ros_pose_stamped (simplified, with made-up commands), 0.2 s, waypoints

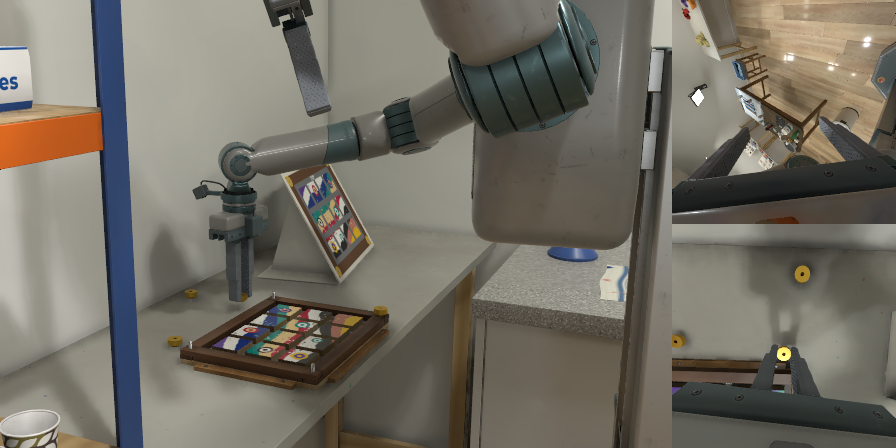R 624 -431 37, 0 0 -100, -26 -96 0, 23. L 274 261 519, -42 65 -64, -1 -70 -71, 128. Base. Camera 35 999 539, 26 -94 -23, -96 -27 1
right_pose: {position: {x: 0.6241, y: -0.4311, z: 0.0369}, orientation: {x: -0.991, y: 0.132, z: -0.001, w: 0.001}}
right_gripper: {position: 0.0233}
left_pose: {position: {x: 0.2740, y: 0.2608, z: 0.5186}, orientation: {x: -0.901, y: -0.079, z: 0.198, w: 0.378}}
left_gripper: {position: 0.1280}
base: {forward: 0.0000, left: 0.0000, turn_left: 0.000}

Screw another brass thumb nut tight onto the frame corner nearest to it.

right_pose: {position: {x: 0.5476, y: -0.4545, z: 0.0709}, orientation: {x: -0.994, y: -0.105, z: 0.001, w: 0.000}}
right_gripper: {position: 0.0004}
left_pose: {position: {x: 0.2729, y: 0.2610, z: 0.5187}, orientation: {x: -0.902, y: -0.077, z: 0.196, w: 0.377}}
base: {forward: 0.0001, left: -0.0007, turn_left: 0.000}
